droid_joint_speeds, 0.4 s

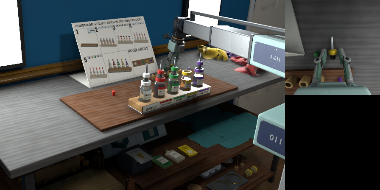R joints 115 85 278 278 5 -74 -24, -377 -964 27, -1 -20 -98, -100 3 0, 36. Torso joints 655. Base. Camera 900 277 588, -60 -69 -39, -77 64 5

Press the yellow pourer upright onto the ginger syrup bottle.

[0.00, 0.00, 0.000, 0.000, 0.00, 0.00, 0.00, 1.00, 0.000, 0.000, 0.000, 0.000]
